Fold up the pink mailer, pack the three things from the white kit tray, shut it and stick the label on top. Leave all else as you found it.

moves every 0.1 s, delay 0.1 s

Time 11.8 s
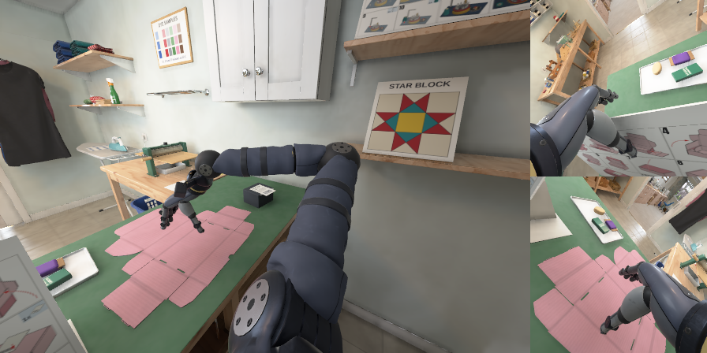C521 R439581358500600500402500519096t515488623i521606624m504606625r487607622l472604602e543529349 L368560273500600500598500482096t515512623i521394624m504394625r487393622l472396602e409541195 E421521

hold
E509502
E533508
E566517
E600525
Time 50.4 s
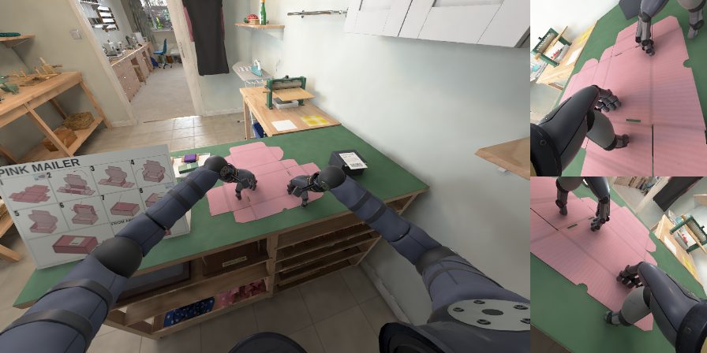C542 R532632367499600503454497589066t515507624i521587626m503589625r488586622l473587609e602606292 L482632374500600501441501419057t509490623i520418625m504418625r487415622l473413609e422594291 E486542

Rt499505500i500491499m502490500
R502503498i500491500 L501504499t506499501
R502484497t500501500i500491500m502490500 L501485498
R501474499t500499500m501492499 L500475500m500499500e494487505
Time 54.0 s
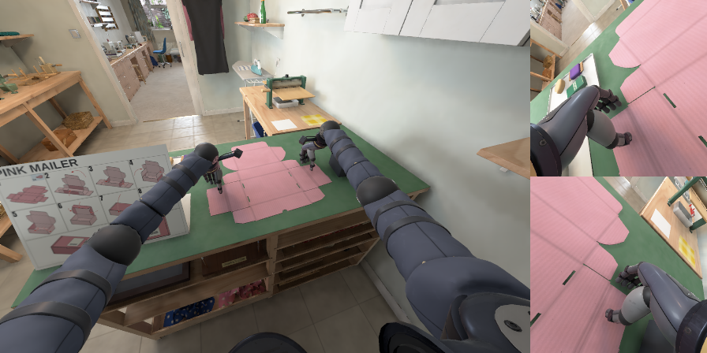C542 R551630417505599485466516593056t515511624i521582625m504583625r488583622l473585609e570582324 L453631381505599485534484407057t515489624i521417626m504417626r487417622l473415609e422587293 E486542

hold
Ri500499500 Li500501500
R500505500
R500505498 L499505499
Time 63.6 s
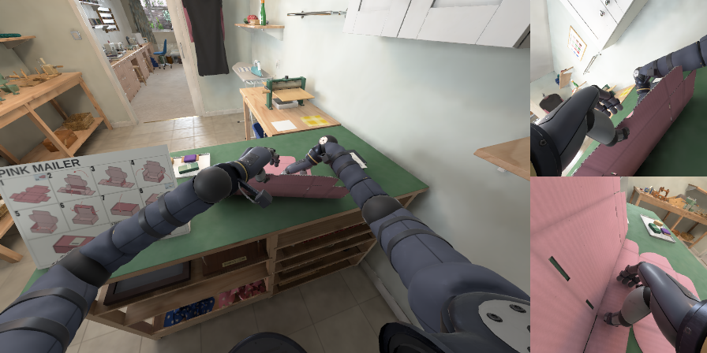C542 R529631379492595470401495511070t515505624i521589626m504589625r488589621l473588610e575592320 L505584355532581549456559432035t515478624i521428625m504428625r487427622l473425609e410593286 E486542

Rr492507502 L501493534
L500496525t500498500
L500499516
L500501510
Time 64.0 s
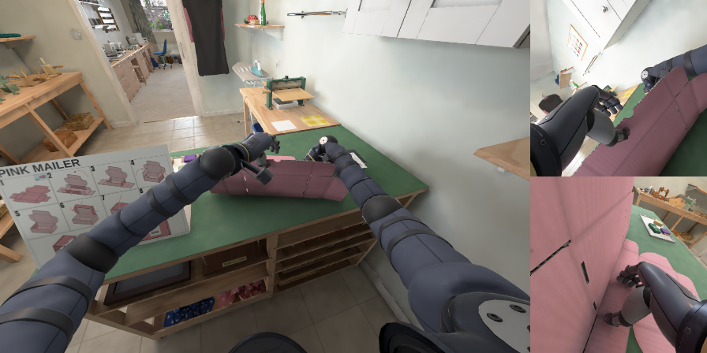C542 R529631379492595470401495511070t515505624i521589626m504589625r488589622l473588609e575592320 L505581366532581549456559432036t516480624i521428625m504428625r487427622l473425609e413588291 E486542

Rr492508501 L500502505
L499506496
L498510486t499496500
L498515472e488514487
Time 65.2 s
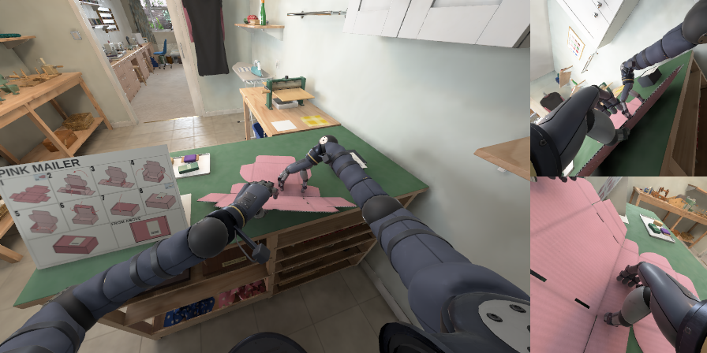C542 R529631379492595470401495511070t515505624i521589626m504589625r488590622l473588609e575592320 L503602333532581550456559432036t515479624i521428625m504428625r487427622l473425609e406607272 E486542

L498494469
L500480485496500502500
L501474507492500505500
L503471527488501508500
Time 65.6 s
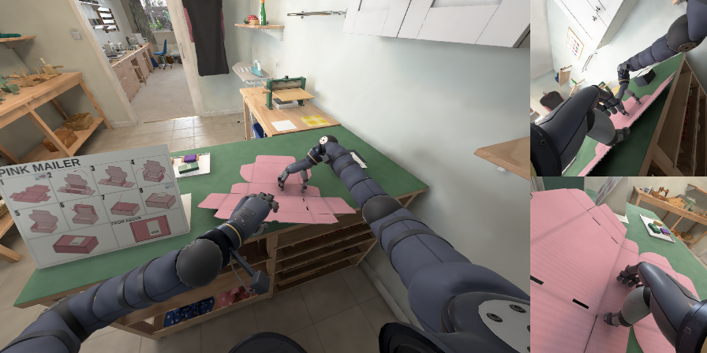C541 R529631379492595470401495512070t515505624i521589626m504589625r487590622l473588609e576592320 L503598322530583548456556431036t515479624i521428625m504428625r487427622l473425609e405610269 E486542

L504472536486501509500
L502482526490500506500
L500494512
Rt499500500
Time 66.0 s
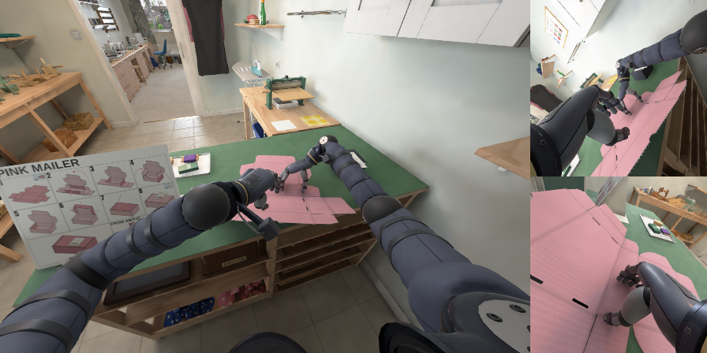C542 R529631379492595470401495511069t516505624i521589626m504589625r488590622l473588609e575592319 L504589331522591534450541423036t515479624i521428625m504428625r487427622l473425609e411595286 E486542

Rt499499500
hold
hold
L500503505
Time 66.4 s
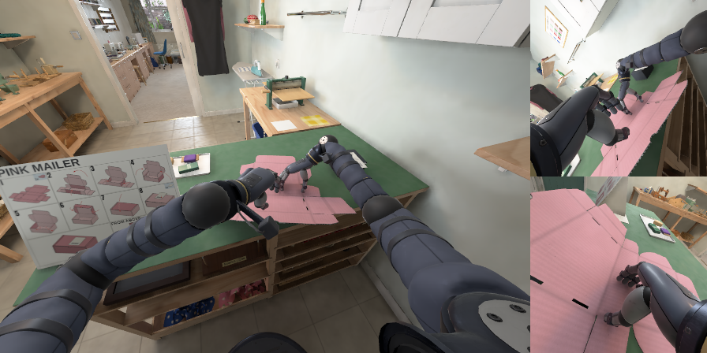C542 R529631379492595470401495511070t515504624i521589626m504589625r488590622l473588609e575592320 L504589331522591535450541423036t515479624i521428625m504428625r487427622l473425609e411595286 E486542

L499504507
L499505508
L499504507
Rr491508501
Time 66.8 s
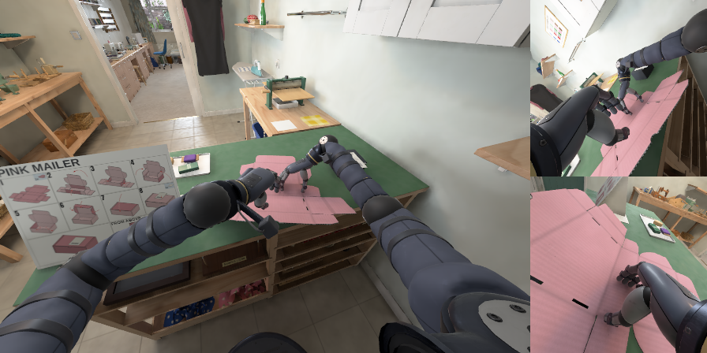C542 R529631379492595470401495511070t515504624i521589626m504589625r488590622l473588609e575592320 L504590332522591535450541423036t515479624i521428625m504428625r487427622l473425609e411596285 E486542

L500502505
hold
R499516500
R499498500 L499502506498499500500
R500477501r492508500 L498502507498498500500e500495503
R501465502496502497500r494505499 L498501506498498500500
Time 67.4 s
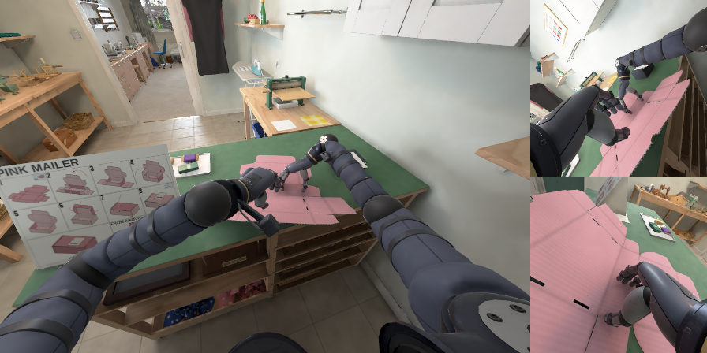C542 R529627377494594467401498512070t515504624i521589626m504589625r480597622l473588609e576591318 L504590332521592533452540422036t515479624i521428625m504428625r487427622l473425609e412594284 E486542

R505463501497504498500t500499500i500502500m500501500r505496499l500502499 L498500502498498501500
R512469500497508500500r508495500 L499499500499498501500
R518473503497512502500t500498500m500502500r508495500l499505498 L500500502499498501500
R523478505496516502500i500501500l499506498e523495493 L500502504498498501500
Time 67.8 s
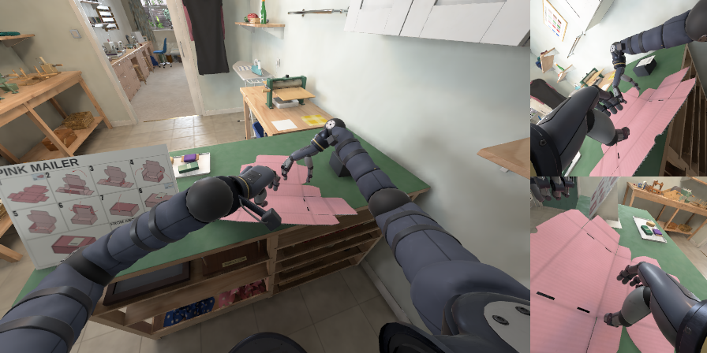C542 R533614378492593465402499520072t515503624i521590626m504590625r485594622l473587610e579587320 L503590333520593532453538420036t515479624i521428625m504428625r487427622l473425609e412594286 E486542

R525481506496518502500t500498500i500502500m500502500l499507498 L500502503498498501500
R525483505495519503500 L498501502498497501500
R524485505495519503500t500498500i500502500m500502500r500501500l500504498 L498500501
R523488505495519503500l500502499 L499500502499498500500
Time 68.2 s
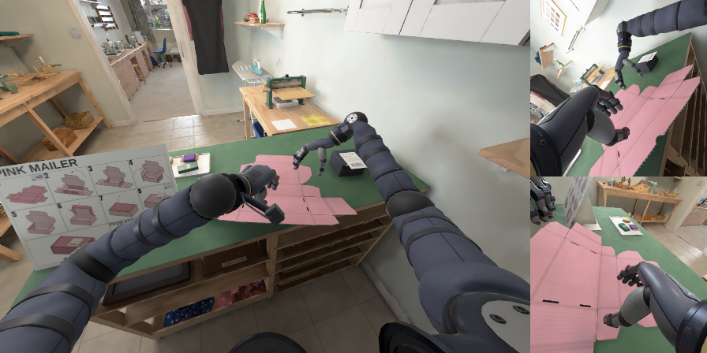C542 R542606380478590463411497546076t515502624i521592626m504592625r487593622l472593608e588586316 L503590334517594530456535417036t515479624i521428625m504428625r487427622l473425609e413593286 E486542

R523490505495519503500t500498500i500502500m500502500r500502500l500502499 L499501503499498501500
R521493505494518502500 L499501503498498501500
R518494505494517502500 L499501503498498501500
R514496504494515503500m500501500r500501500 L498500503498497501500
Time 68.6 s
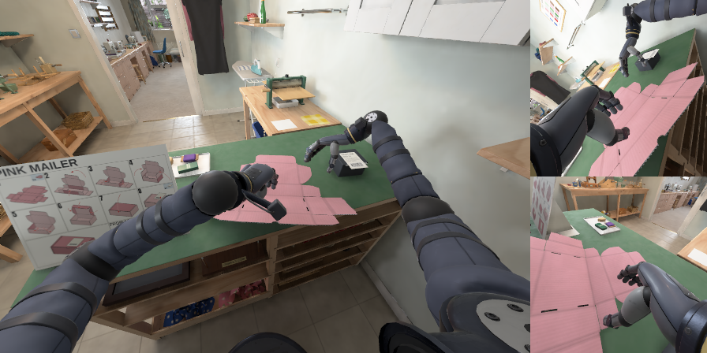C542 R552602383464586464429500570080t515499624i521594626m504594625r487595622l472595607e596586311 L502591335515595528458532415036t515479624i521428625m504428625r487427622l473425609e414592287 E486542

R510498504494514503500t500499500i500501500m500501500 L498500502
R507500503494513502500 L499500503499498500500
R507500503493513502500m500501500r500501500 L499501503498497501500
R508500503493513502500 L498501503498497501500
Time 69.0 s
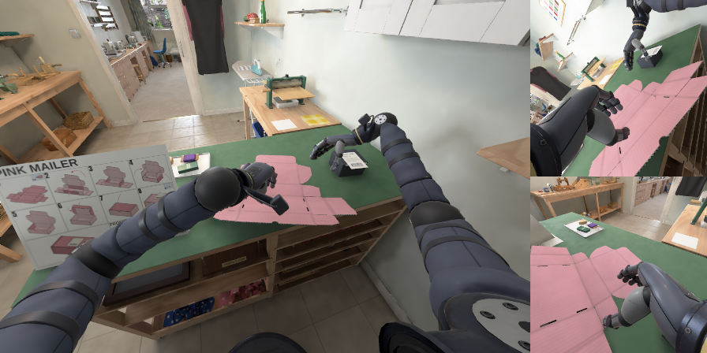C542 R555601384454581464443504582081t515499624i521595626m504595625r487595622l472596607e599587309 L502591336514595527460530413036t515479624i521428625m504428625r487427622l473425609e415592288 E486542

R507500503492513503500t500499500i500501500m500501500r500501500l500501500 L499501502498498501500
R506500502491514503500 L499500503499498501500
R506500502491514503500m500501500r500501500l500501500 L499500503499497501500
R506500502491513503500l500501500 L498501503498497501500
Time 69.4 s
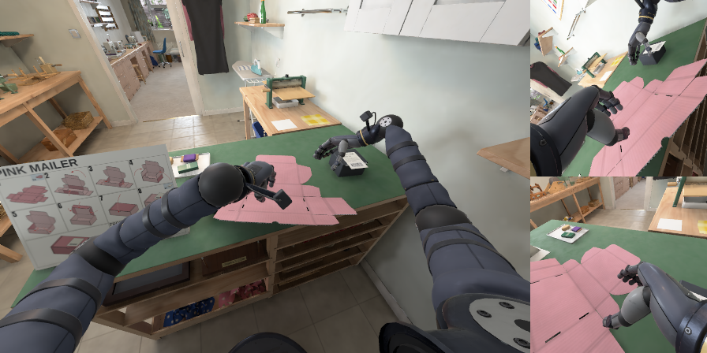C542 R558601386444575465460513591083t515498624i521596626m504596625r487596622l472597606e602587307 L501591337511596525463528411036t515479624i521428625m504428625r487427622l473425609e417591289 E486542

R506500503490513503500 L499501502498498500500
R505500503489514503500 L499500503498498500500
R505500502489514503500 L498500503498498501500
R505501501489513503500 L498500503499498501500
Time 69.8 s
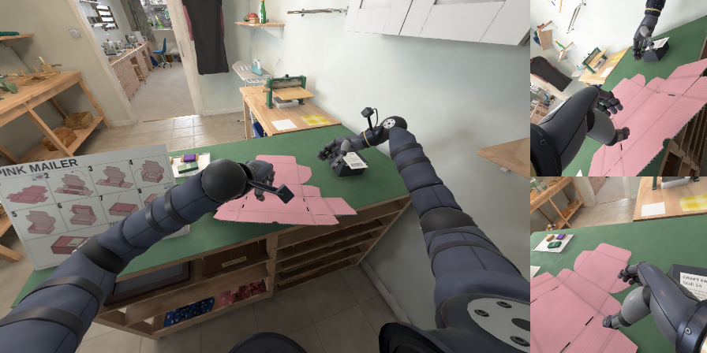C542 R560600387433567466478525594084t515497624i521596626m504596625r487597622l472597606e603588305 L500591339510597522466524409036t515479624i521428625m504428625r487427622l473425609e418590290 E486542

R505501501488513504500t500499500i500501500m500501500r500501500 L499500502499497501500
R504500501488514504500 L499501502498497501500
R503500501487514504500 L499501503498498501500
R503501501487513504500 L499500503498498501500
